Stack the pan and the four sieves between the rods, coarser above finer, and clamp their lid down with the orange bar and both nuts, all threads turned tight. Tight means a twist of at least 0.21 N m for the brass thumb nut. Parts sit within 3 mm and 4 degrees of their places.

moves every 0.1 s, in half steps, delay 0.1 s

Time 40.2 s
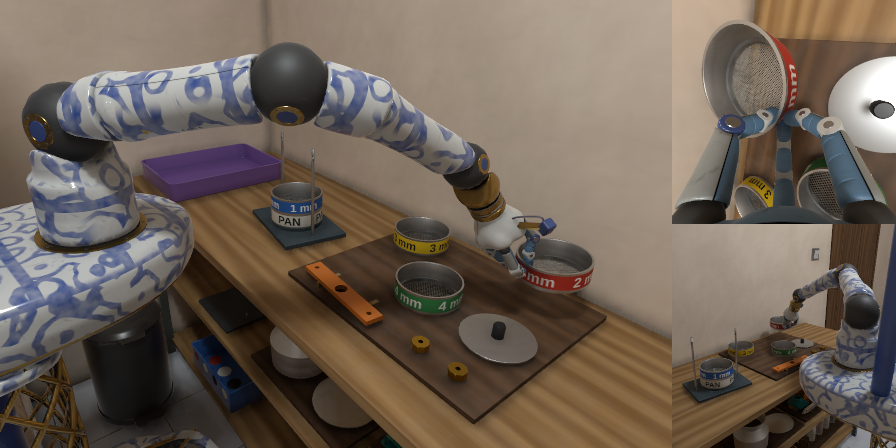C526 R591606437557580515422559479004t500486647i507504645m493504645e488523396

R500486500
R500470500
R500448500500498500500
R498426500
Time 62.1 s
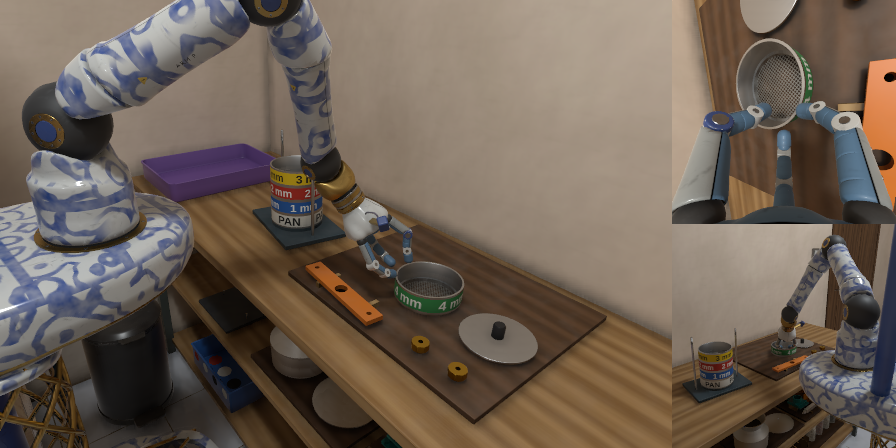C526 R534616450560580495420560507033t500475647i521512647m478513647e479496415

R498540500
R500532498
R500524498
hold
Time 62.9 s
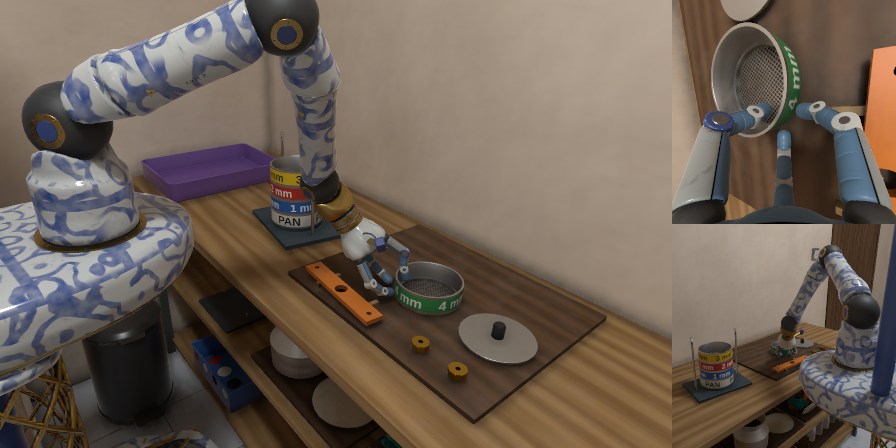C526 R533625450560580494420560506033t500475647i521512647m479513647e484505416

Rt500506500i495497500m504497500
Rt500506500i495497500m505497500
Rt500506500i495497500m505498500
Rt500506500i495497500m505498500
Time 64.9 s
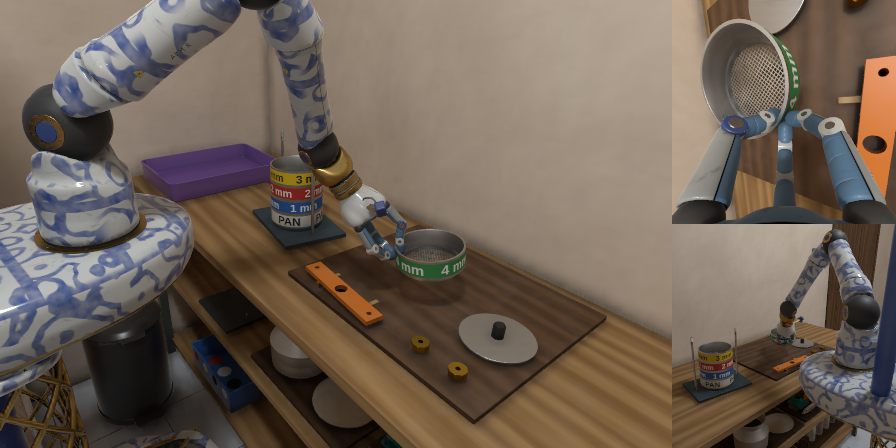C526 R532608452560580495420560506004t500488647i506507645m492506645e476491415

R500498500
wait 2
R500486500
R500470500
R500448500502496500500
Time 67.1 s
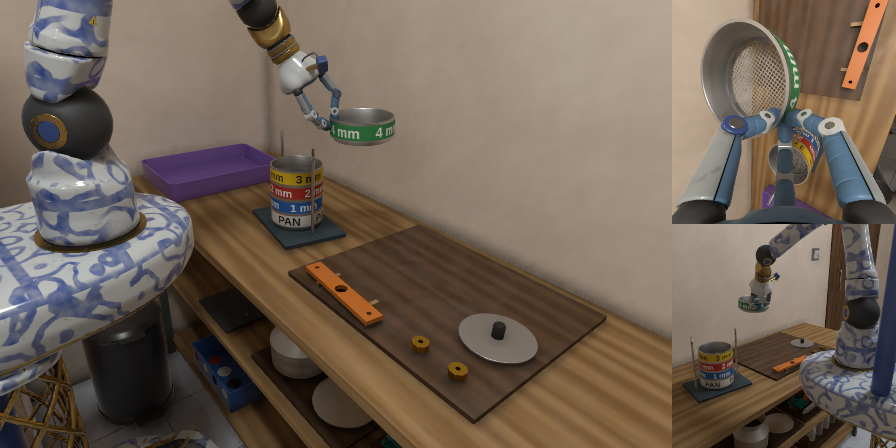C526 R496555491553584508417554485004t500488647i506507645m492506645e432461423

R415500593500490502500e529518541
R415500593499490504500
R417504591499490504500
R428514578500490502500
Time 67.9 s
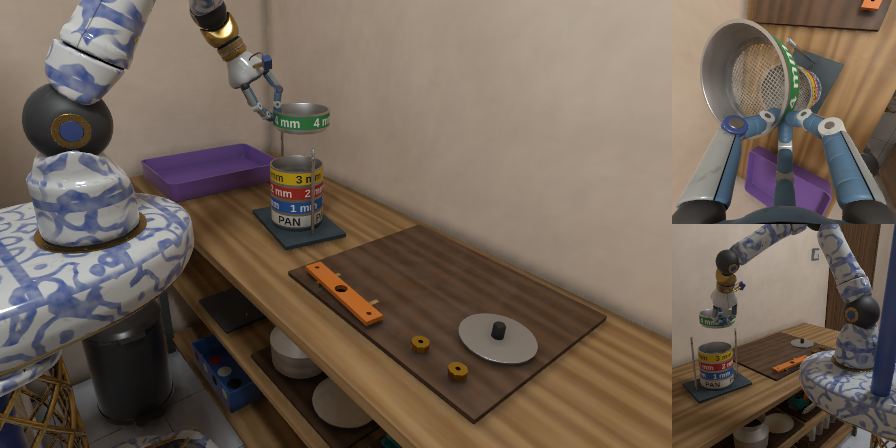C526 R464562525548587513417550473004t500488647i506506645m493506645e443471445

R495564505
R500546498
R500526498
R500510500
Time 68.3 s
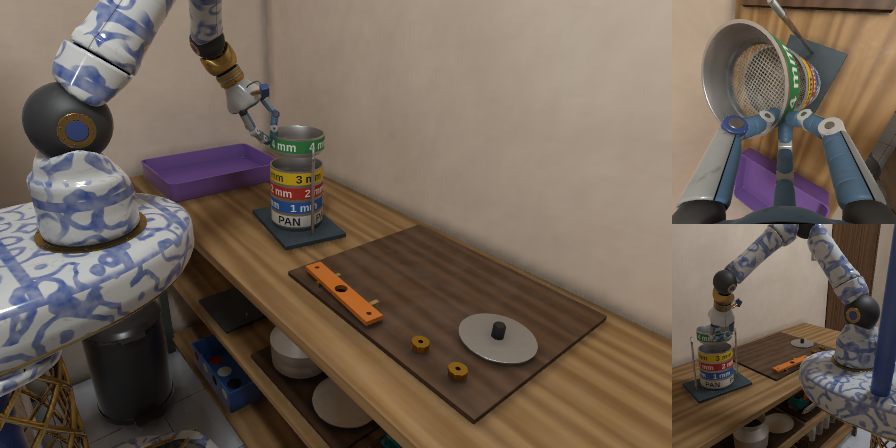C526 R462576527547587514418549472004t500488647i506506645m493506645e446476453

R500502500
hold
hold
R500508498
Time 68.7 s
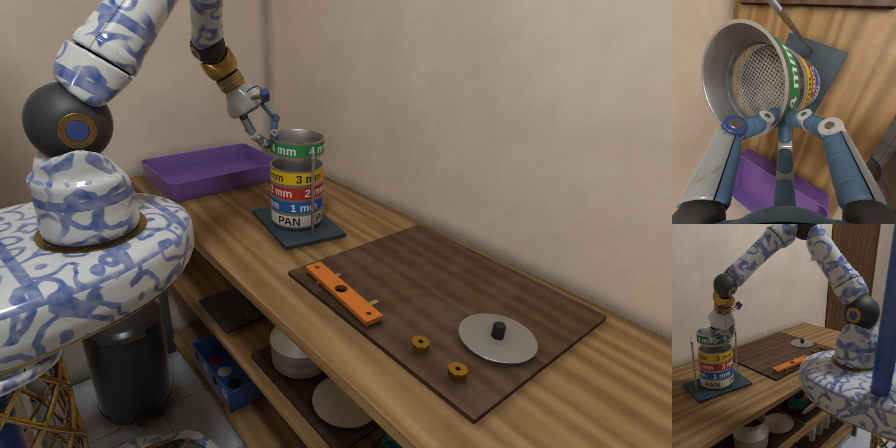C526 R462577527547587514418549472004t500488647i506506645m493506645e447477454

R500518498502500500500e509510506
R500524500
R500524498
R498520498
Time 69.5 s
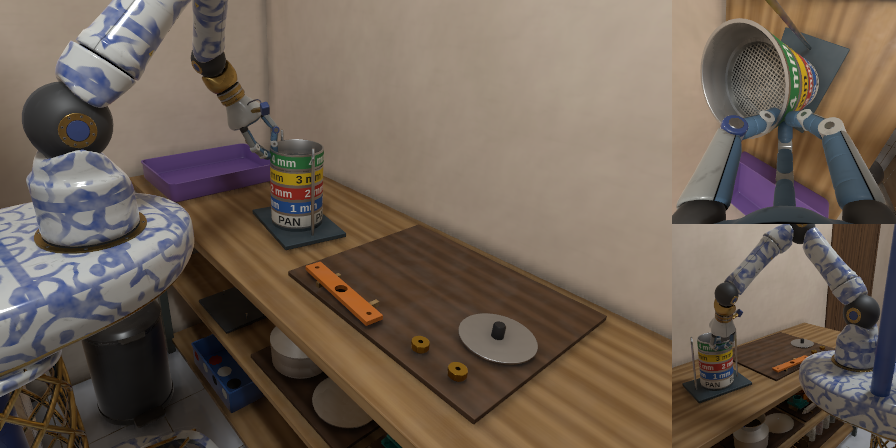C526 R462585527547587515417549473004t500488647i506506645m493506645e449480457

hold
hold
hold
Rt500504498i498498499m501498499
R502496502t500499500i500499500m501500500
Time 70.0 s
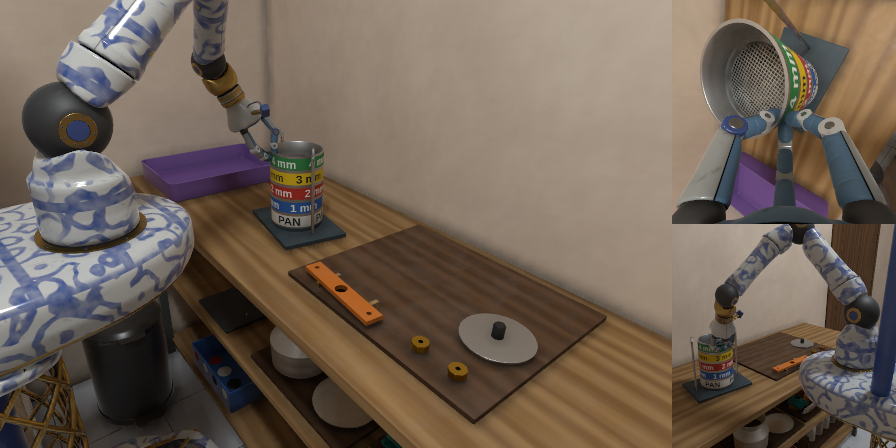C526 R462585527547587515417549473004t500488647i506506645m493506645e449481457

Ri501500500m499500500
R500498500t500498500i502501500m498501500
Rt500498500i502501500m497501500
R500496498t500497500i503502500m497502500
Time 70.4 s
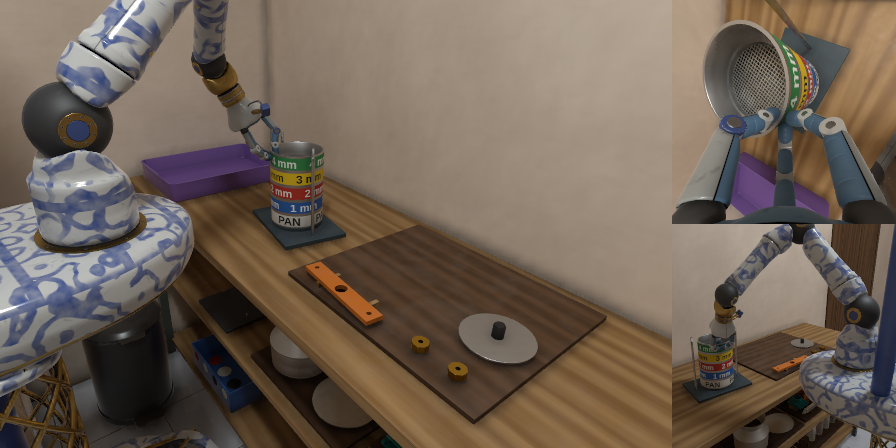C526 R462585527547587515418549473007t500486647i507507645m491507645e449480457

R500486500t500494500i506503501m494503501
R500470500t500496499i507502501m495502501
R501448496m495501501
R508432490i504500500
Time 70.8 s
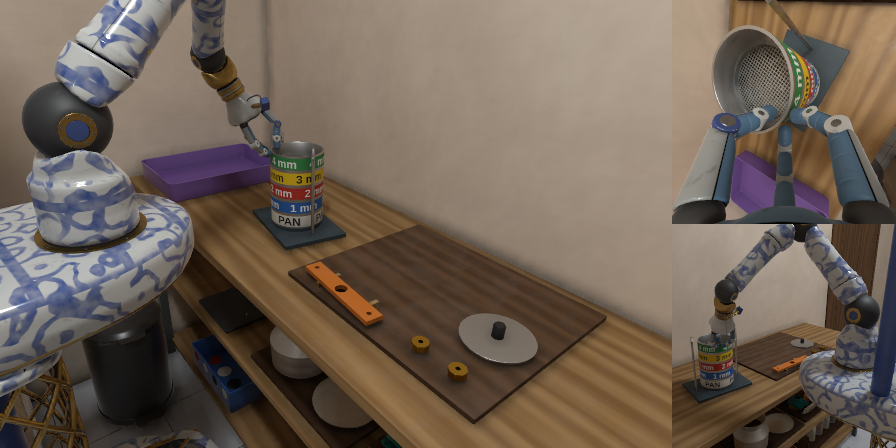C526 R462580527547587515418550473018t500481647i513509646m486509646e448479455

R520428479500502500500t500494500i507503500m493503501
R534436466502504498500t500493500i507504500m493504501
R554454446501504496500e485466438
R571474430501504496500m497502500e489470435
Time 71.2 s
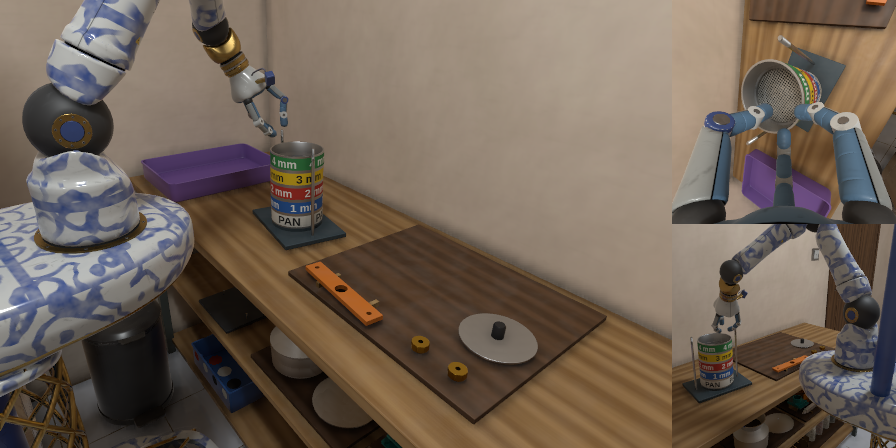C526 R467566521549586515418551474031t500476647i520512646m480512647e444471445

R583490420501504496500e485474438
R590500412501504496500e482478442
R591506408501504494500e486484450
R591512408501506494500
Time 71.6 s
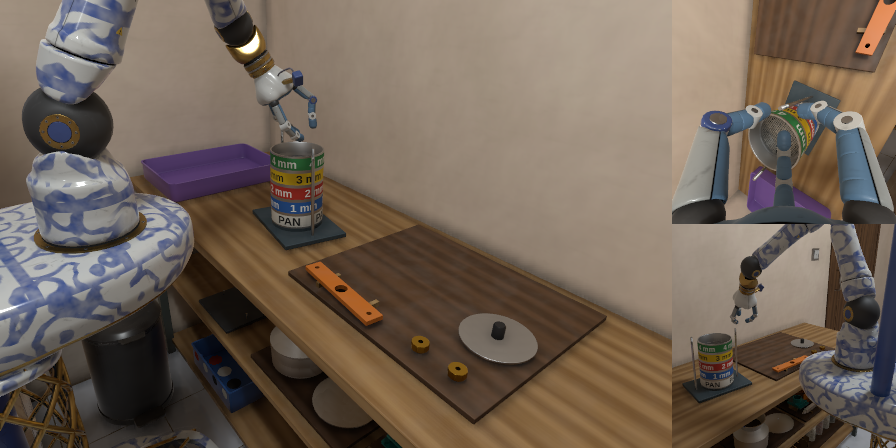C526 R486565504552584515419554477035t500474647i522513646m478513647e440465431

R592518410501506494500
R592524412501504494500
R590530410501504494500
R588536410501506494500
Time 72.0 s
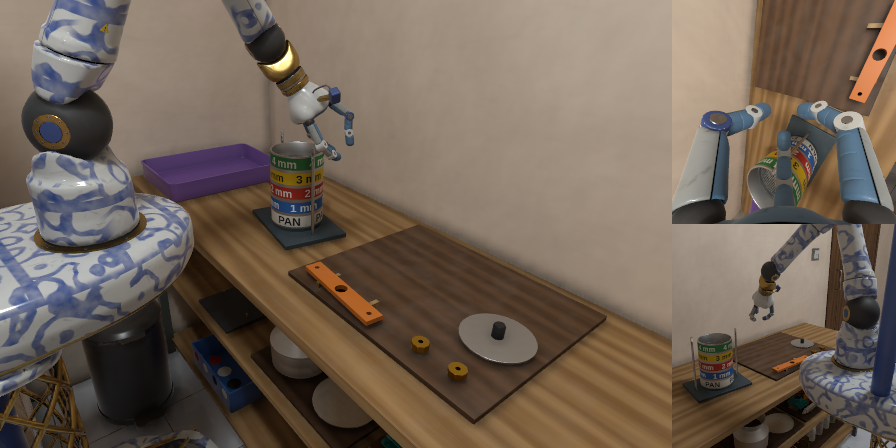C526 R506569484556582514421558480035t500474647i522513646m478513647e440464424

R586542413501506494500e548520474
R585548415501504494500e559528467
R585552417501504494500e564536462
R583556420501506494500
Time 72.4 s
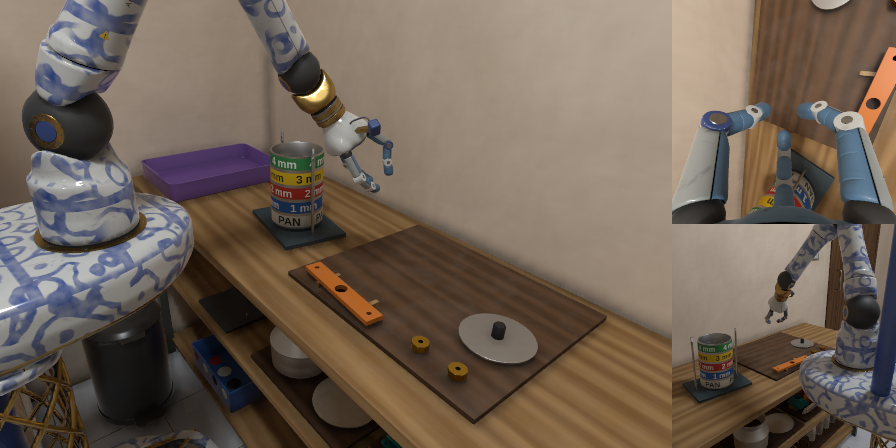C526 R525579465559580512422561483035t500474647i522513646m478513647e450468418

R583558420501506494500
R583560420503504493500
R583560420502504491500
R582558422500506492500
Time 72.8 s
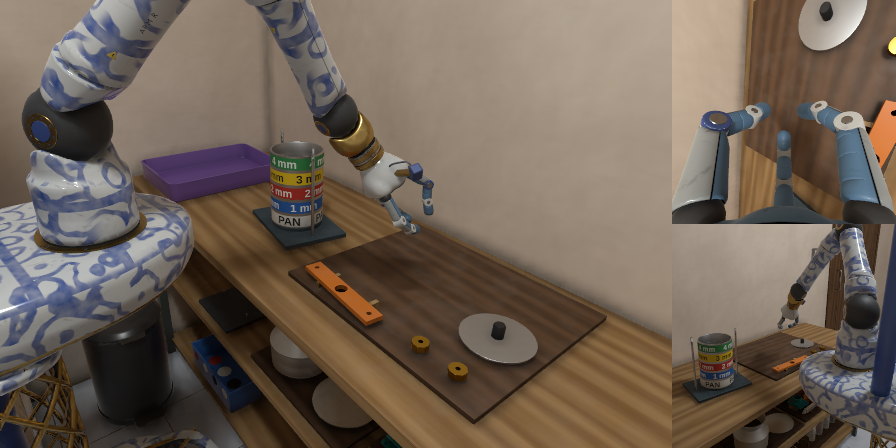C526 R543591447563577511424563487035t500474647i522513646m478513647e464479408

R582558422500506492500
R582560420501504494500
R580558422501504494500
R575552429501504494500
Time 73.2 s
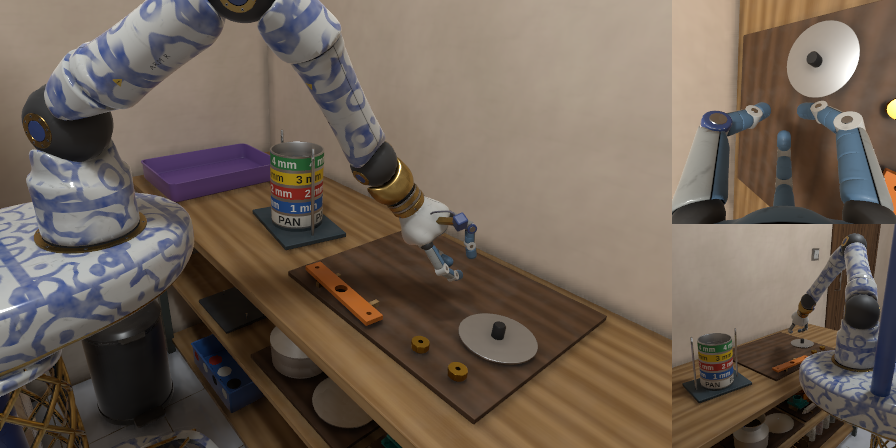C526 R561604430566575509426567490035t500474647i522513646m478513647e475494396

R564544442501504494500
R550534453501504494500
R535522470
R521512485
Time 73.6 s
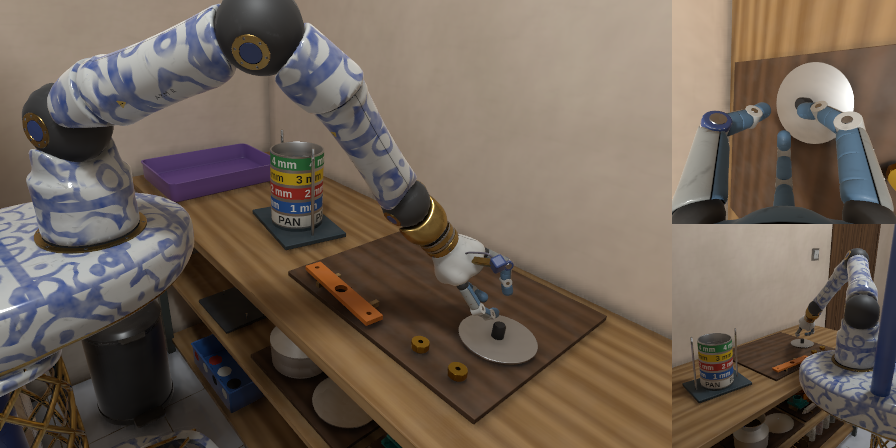C526 R573613417568572508428569492035t500474647i522513646m478513647e481507389

R509506494
hold
hold
hold
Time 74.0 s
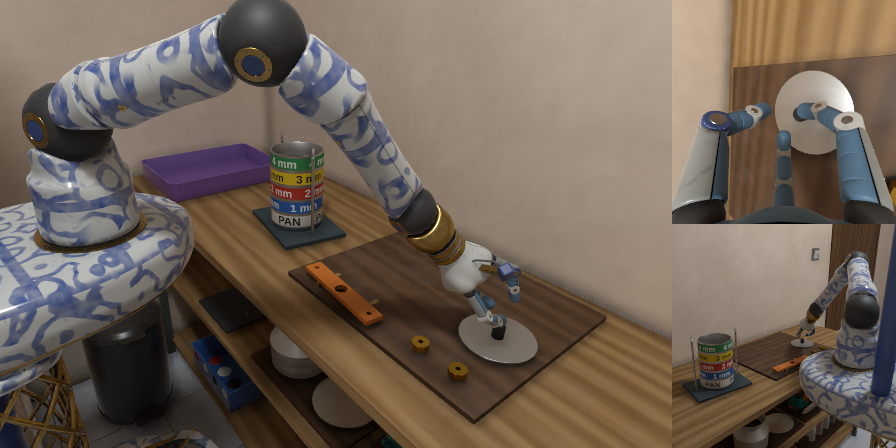C526 R575614416569572508428569492035t500474647i522513646m478513647e482510388

R502508502
R504518501
R504528501
R504534499500500498500
R504532499
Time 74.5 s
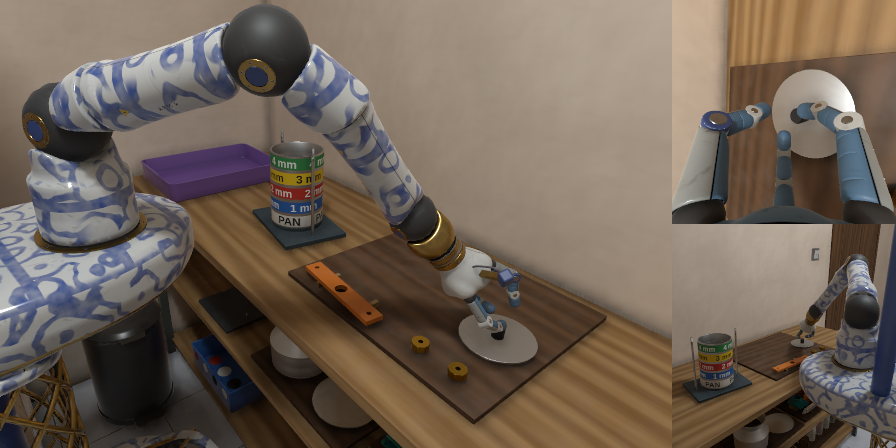C526 R576618416569572508428569492035t500474647i522513646m478513647e483514388

R502526502
R502520502
R500516500
R500508500
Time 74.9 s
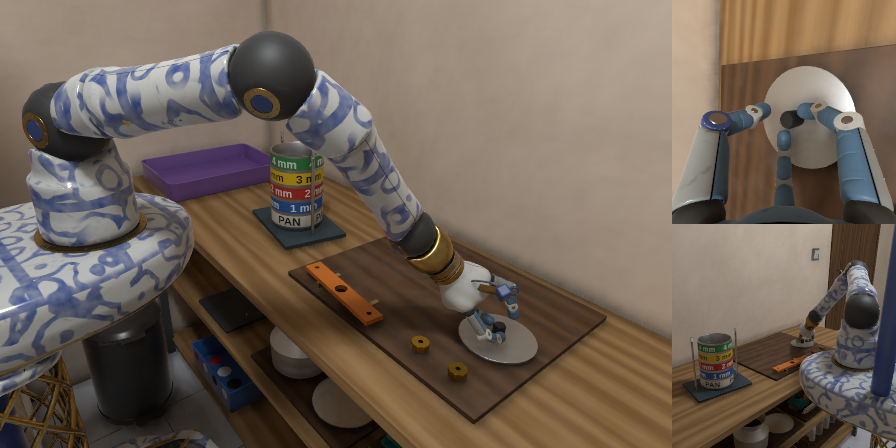C526 R577624416570571507429570492035t500474647i522513646m478513647e484520386

hold
hold
Rt500503500i498499500m502499500
Rt500505500i496497500m504497500
Rt500505500
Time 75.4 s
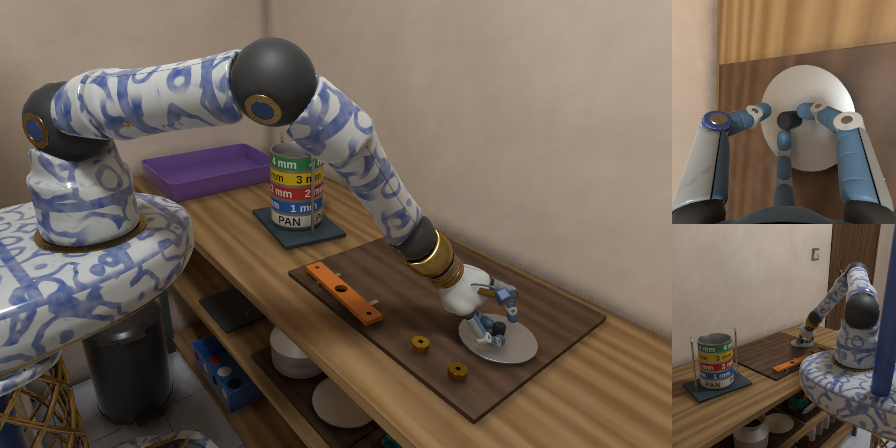C526 R577625416570571507429570492034t500476647i521513646m478513647e485521386

Rt500505500i496497500m504497500
Rt500505500i496498500m505498500
Rt500505500i501500500m505498500
Rt500505500m505498500
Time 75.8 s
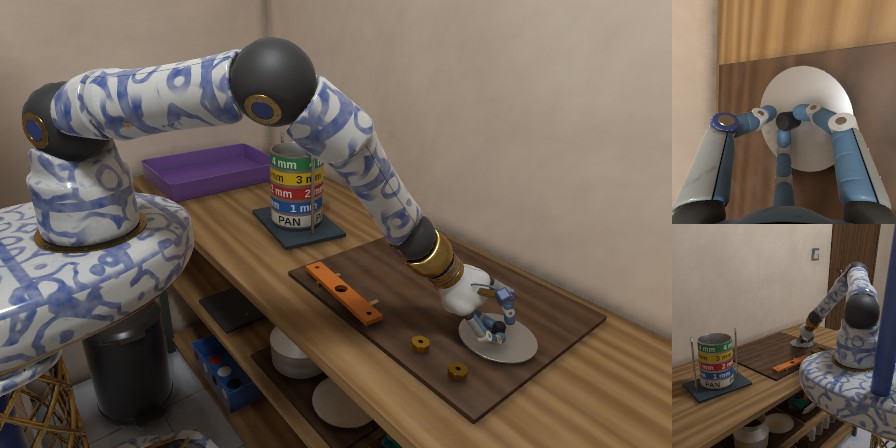C526 R577625416570571507429570492023t500482647i518510647m483510647e485521386

Rt500505500m500500499
Rt500504498i493496498m506496497
Rt500508495i485492494m512493493
R500498500t500509494i483491492m515492492
R500488500t500507496i487493494m511495494
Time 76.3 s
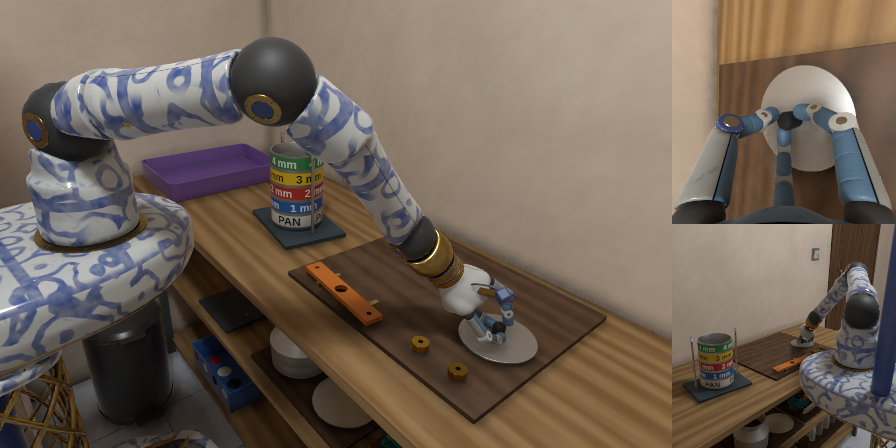C526 R577625416570571507429570492019t500485646i518510647m485508646e485521386

R498478502m511495495
R495464505
R493456507
R495462505t500507497i486493493m513494494
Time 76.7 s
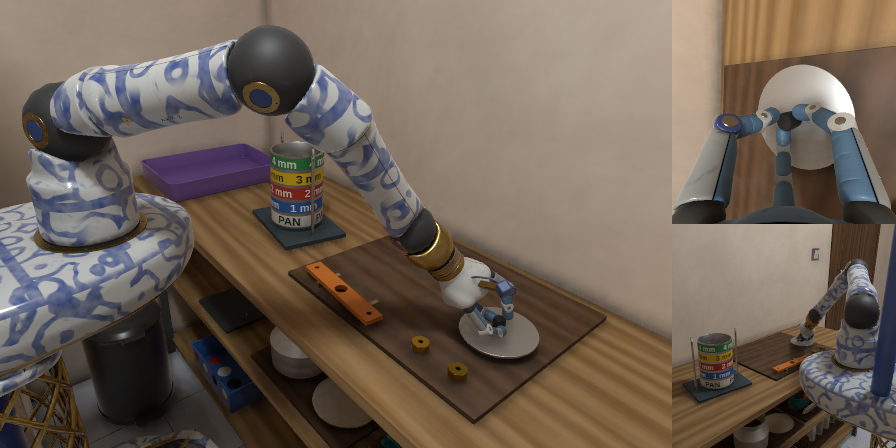C526 R576620417570571507429570492018t500486645i518509646m485508646e484517387

R497476505t500509496i484492492m514494493
R498488502t500510495i482491491m516493492
hold
hold
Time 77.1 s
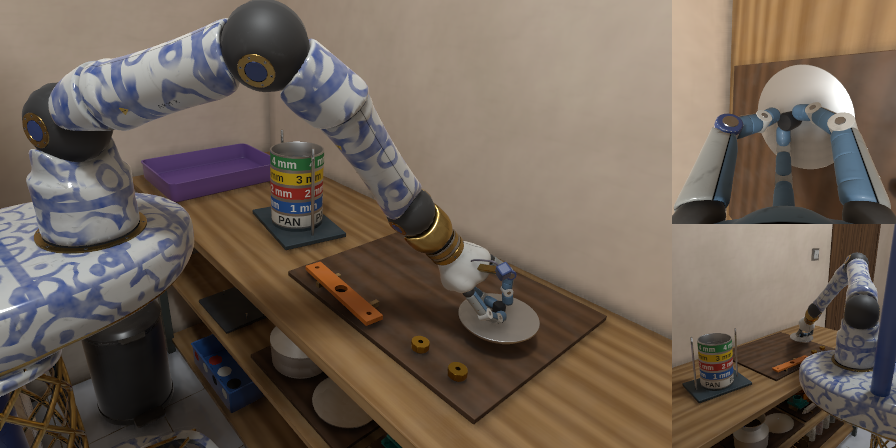C526 R576615418570571507429570492017t500486645i518509646m486507646e482512388

hold
hold
hold
R500500500
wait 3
R500486500
R500470498500498500500
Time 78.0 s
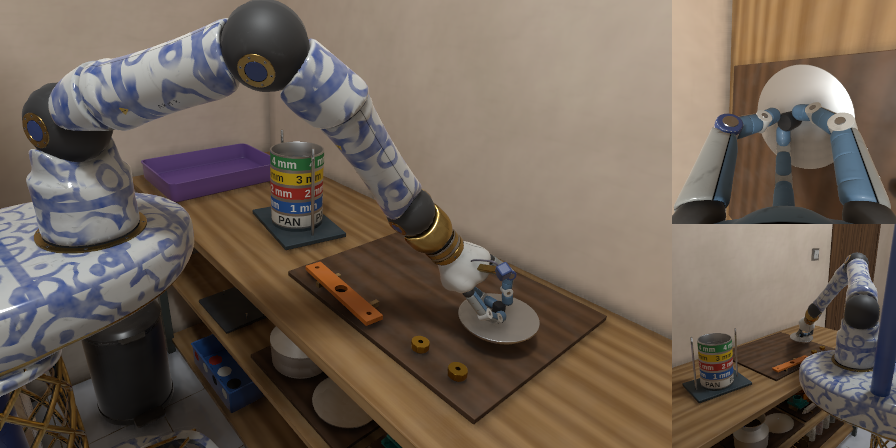C526 R576615418570571508429570492017t500487645i517509646m486507646e482512388

R500448498498494502500i482491490m516494491
R500426500498490502500
R502402500500488502500
R502384498500486502500
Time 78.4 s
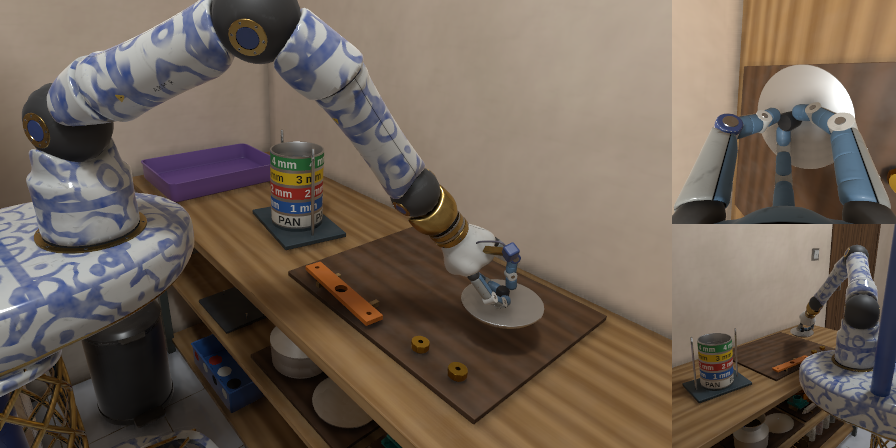C526 R576604418569572510429569489017t500487645i517509646m486507646e479502391

R500374500500484502500
R497372507498482502500
R487376517498484502500
R476386532500486500500e445440542
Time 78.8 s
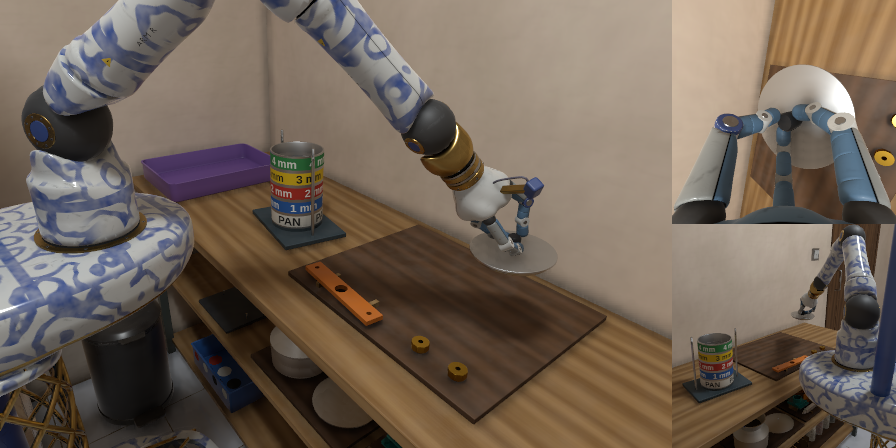C526 R575579418566573518430568480017t500487645i518509646m486508646e469485403

R459410549500486500500t500508496i481491490m516495492e444448528
R446434564498484502500e444454528
R433458583498484502500
R425476593498484502500
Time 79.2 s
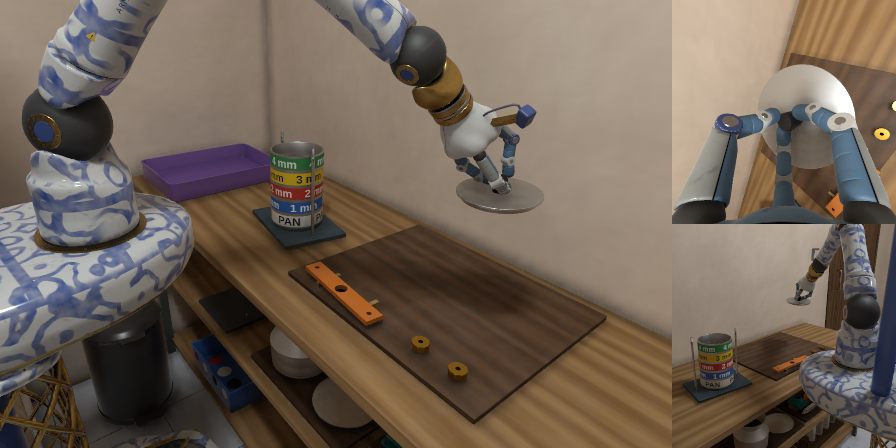C526 R566559428563573525432568472017t500487645i518509646m486508646e457473410

R420490598501484504500
R418498599501482504500
R418500599498482502500
R418500599498482502500
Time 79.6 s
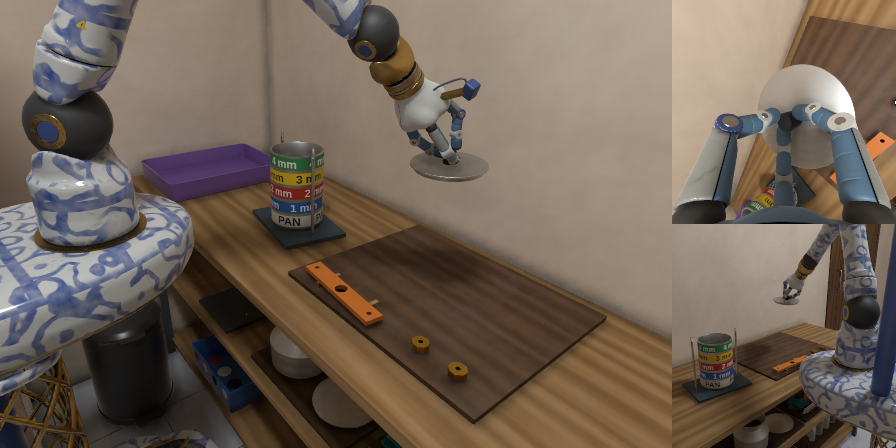C526 R549556449559574532435567464017t500487645i518509646m486508646e446466416

R419500600500482502500
R418500599500482502500
R420500598498484502500
R418500599498484502500
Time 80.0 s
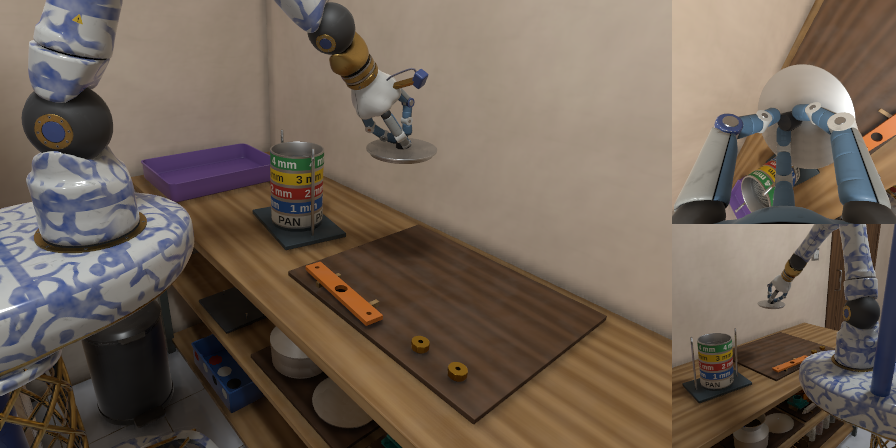C526 R531556471554575539440566455017t500487645i518509646m486508646e437462421

R419498600500482502500
R418496599500482502500
R418500599498482502500
R419498600498482502500
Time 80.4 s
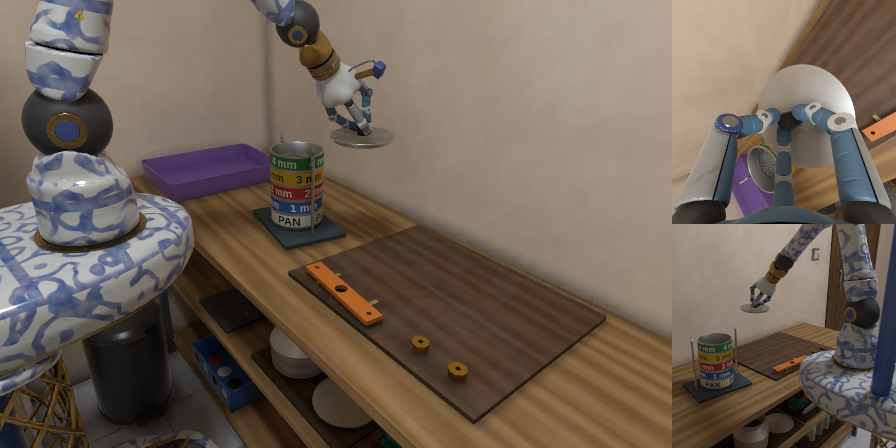C526 R513556492548576544445565447017t500487645i518509646m486508646e430461428

R419498600498482502500i480492489m516496492
R417498601500482502500
R416500599500482500500
R421502594498484500500e464510552
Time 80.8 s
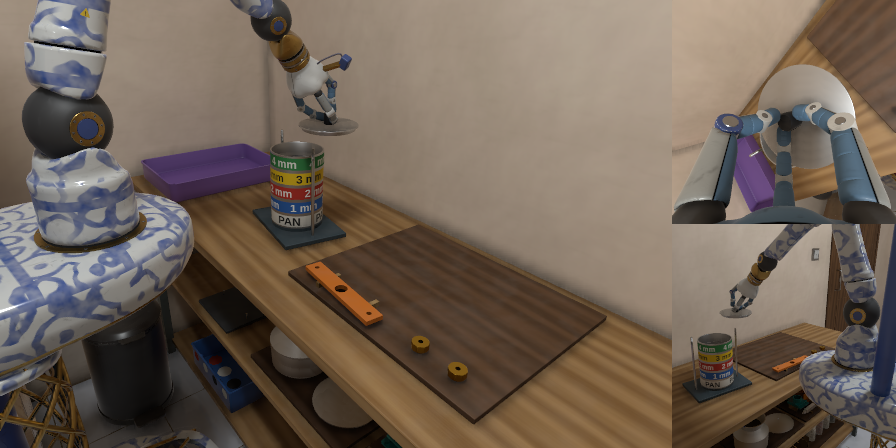C526 R495556513540577549452564440017t500487645i517510646m486508646e424461436

R433510579498486500500e466512554
R446520564500488500500e479514545
R469528537500492500500e496512529
R485528517500494500500e510508516
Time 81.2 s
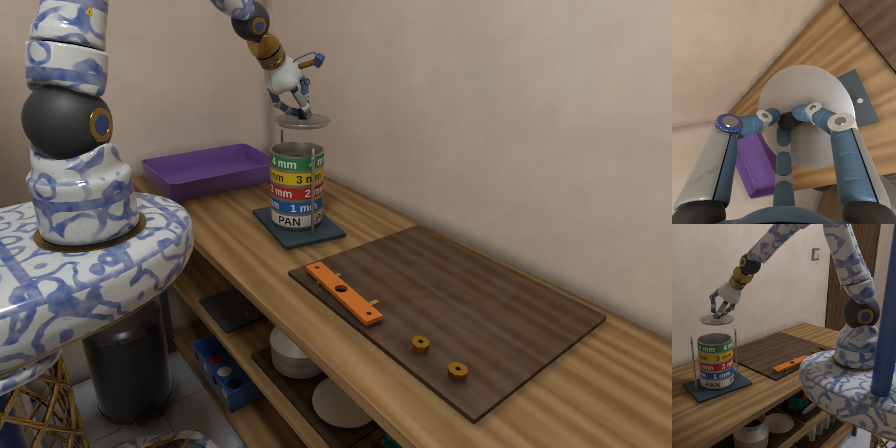C526 R481559531535578552458562434017t500487645i517510646m486508646e418463447

R495516505
hold
hold
hold
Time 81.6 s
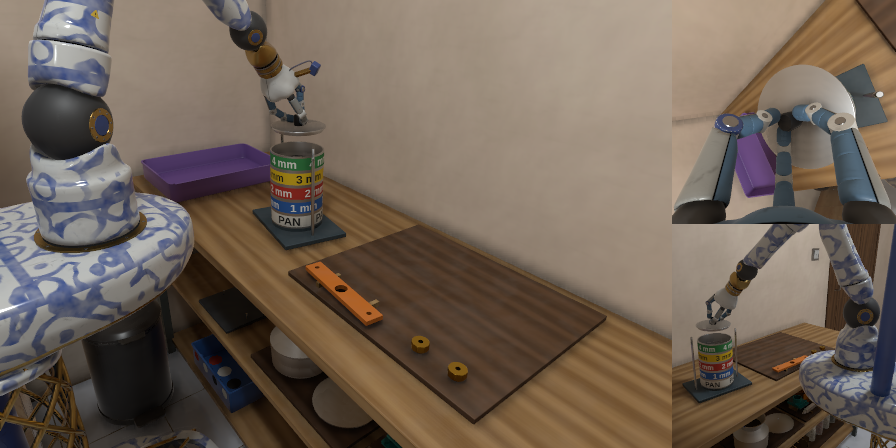C526 R479563533534578553460562433017t500487645i517510646m486508646e419465449

R498510498
R498522498
R496534499
R493542497
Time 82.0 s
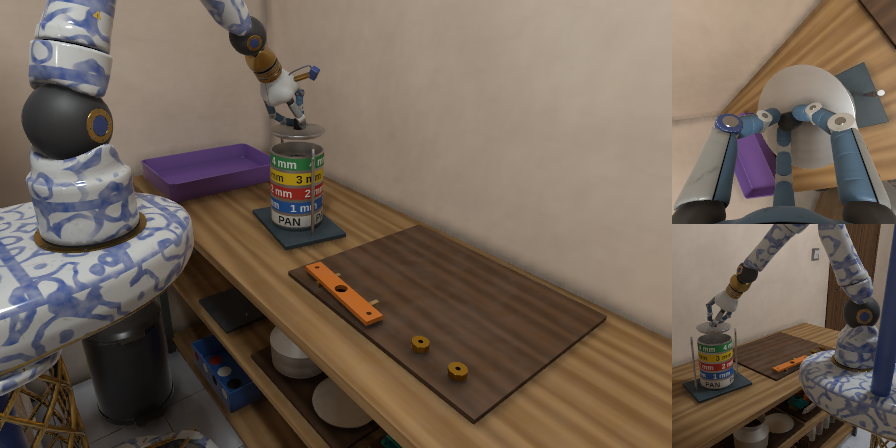C526 R479566533534578553460563433017t500487645i517510646m486508646e420465450

R495540497t500507497m517496492
R498532498
R498522498
R500516498
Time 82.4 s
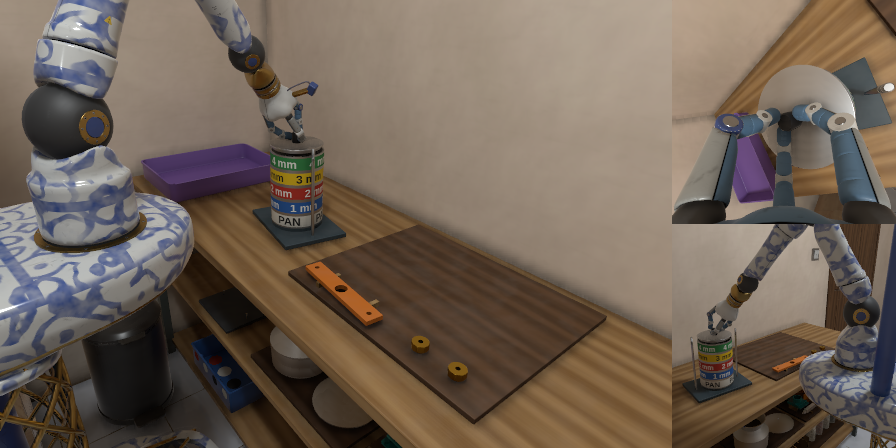C526 R478574533534578553460563433017t500487645i517510646m486508646e427467452

R500512500i479491488
R500510500
hold
hold
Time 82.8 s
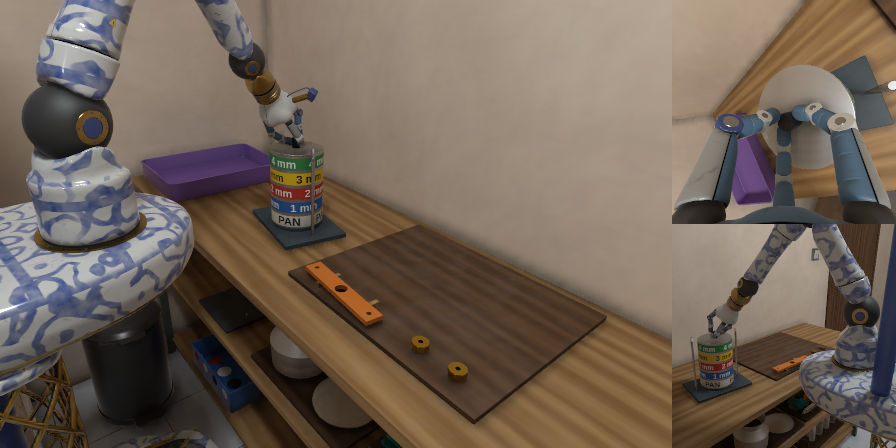C526 R478577533534578553460563433017t500487645i517510646m486508646e429468452

hold
Rt500504499i489495495m509498497
Rt500501500i499500500m501500500
R500498500t500499500i501500500m499500500
Rt500498500i501501500m499501500
